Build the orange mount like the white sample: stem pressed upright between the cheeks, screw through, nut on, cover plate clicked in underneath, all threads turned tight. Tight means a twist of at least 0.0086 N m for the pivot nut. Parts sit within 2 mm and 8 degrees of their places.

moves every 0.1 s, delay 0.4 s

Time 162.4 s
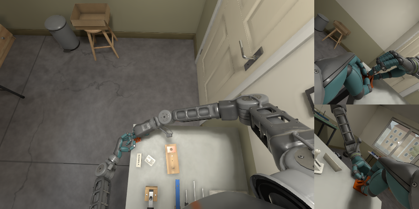C568 R472701288461591487413459471006t515532624i516560626m507545564r490542557e587623298 L468708280591521537538494408003t518466606i518440608m506456574r490460566e448644172

hold
Lm501499500
Ri501493498 Li500502500
hold
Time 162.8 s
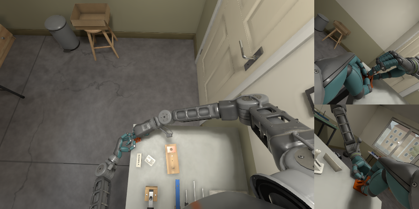C568 R472701287461591487413459471006t515532624i516560626m507545564r490542557e587623299 L468707280591521537538494408003t518466606i518440608m506457574r490460566e448644172

hold
hold
L501499499i500501499
hold
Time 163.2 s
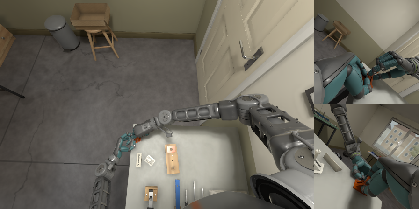C568 R472701287461591487413459471006t515532624i516560625m507545564r490542557e587623299 L468707280591521537539494408003t518466606i518440608m507456574r490460566e448644172

L501499499
hold
hold
hold
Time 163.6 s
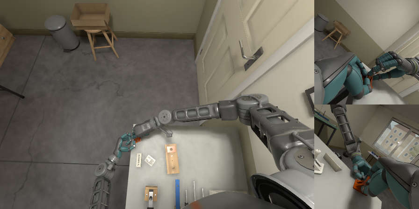C568 R472701287461591487413459471006t515532624i516560625m507545564r490542557e587623298 L468707280591520537539494408003t518466606i518441608m507456574r490460566e448644171

L500501501
L500501503
L499501503
L499501503i499500500
L499501502i500499500
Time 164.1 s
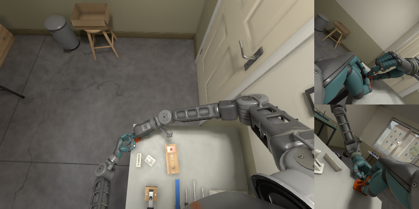C568 R472701287461591487413459471006t515532624i516560625m507545564r490542557e587623298 L468707280591521537539494408003t518466606i518440608m507456574r490460566e448644171

hold
hold
Lt500495500i501505500
L500501501
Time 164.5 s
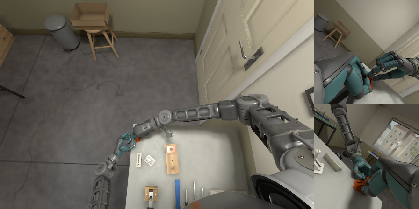C568 R472701287461591487413459471006t515532624i516560625m507545564r490542557e587623298 L468707281591520537538494408002t518466606i518441608m507456574r490460566e448644173

Li500505500
Lt500503500i500505500
L500500500t500502499i500501499
Lt500498498i500502498m500500498r500500498
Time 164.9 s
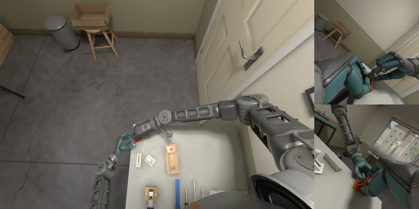C568 R472701287461591487413459471006t515532624i516560625m507545564r490542557e587623299 L468707282591520537539494408000t518463606i519443608m507456574r490460566e448644173

Lm500500497r500500497
Lt500496499i500503499m500500497r500500497
Lm500500497r500500497
Li501504498m500500497r500500497
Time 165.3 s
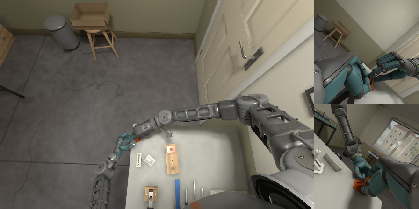C568 R472701288461591487413459471006t515532624i516560625m507545564r490542557e587623299 L468707282591520537539495408000t518464606i519446607m507456574r490460566e448644173

Lt501496498i501505498m500500497r500500497
Lt501495498m500500497r500499497
Lm500500497r500499497
Lt501494497i501506497m500500497
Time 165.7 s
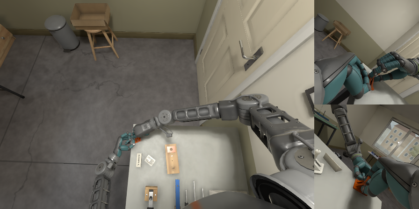C568 R472701288461591487413459471006t515532624i516560625m507545564r490542557e587623299 L468708282591521537539494408000t517462606i519447607m507456570r490459562e448644173

Lm500500497r500499498
hold
Li501506496m500499498r500499499
R500502500
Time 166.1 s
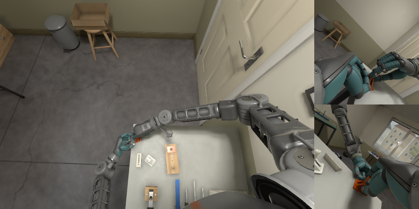C568 R472701288461591487413459471006t515532624i516560625m507545564r490542557e587623299 L467708282591520537539494408000t517462606i519447608m507456566r490458557e448644173

hold
R500503500t502507498i500494498
R500504499
hold
hold
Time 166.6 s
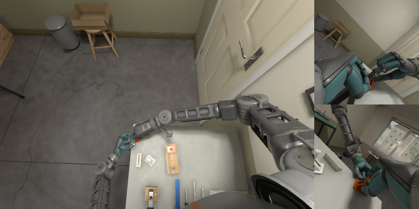C568 R472701288461591487413459471006t515532624i516560625m507545564r490542557e587623298 L468708282591520537539494408000t517463606i519447607m507455563r490457556e448644173

R501504500501497501500
R501504500501494503500
R500504500500497504500
R501504500498501503500
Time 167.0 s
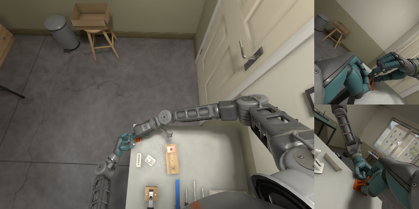C568 R472702287461591487414459471006t516531624i516560625m507545564r490542557e587623298 L468708282591521537539494408000t517463606i519447607m507455563r490457556e448644173

R501504499497505503500
R500504499497506502500
R500504498496507501500 L501500500
R500503499496509500500
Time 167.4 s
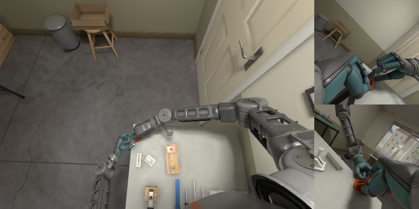C568 R472702288459590486417456466006t516532624i516560625m507545564r490542557e587625296 L468708282591520537538494408000t517463606i519447607m507455563r490457556e448644173

R500503498497509500500
R500503498497509499500
R500503498497508498500
R499502499498507497500
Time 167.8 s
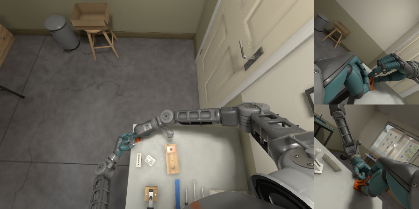C568 R472702287455588485416453475006t515531624i515561625m507545564r490542557e590628292 L467708282591520537539494408000t517463606i519447607m507455563r490457556e448644173

R499502498499505496500
R500502498499504495500
R500502499499503497500
hold
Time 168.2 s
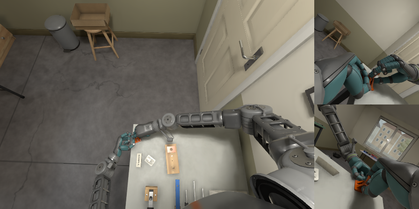C568 R473702287455588487412454487006t514531624i516561625m507545564r490542557e592628291 L467707282591520537539494408000t517462606i519447607m507455563r490457556e448644173

hold
hold
R499502498500500498500t505507499
R500502498500499496500
